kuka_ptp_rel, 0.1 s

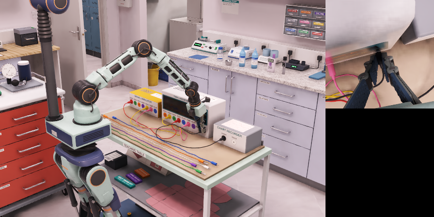R joints 12 55 -18 85 46 31 -58, 640 -227 73, 33 1 -94, -1 -100 -2, 12. Torso joints 432. Base. Camera -982 -1633 1036, 64 68 -36, 73 -69 0

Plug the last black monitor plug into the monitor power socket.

PTP_REL {A1 -0.10, A2 0.29, A3 -0.12, A4 -0.50, A5 -0.12, A6 0.22, A7 0.33}
GRIP(0.4)
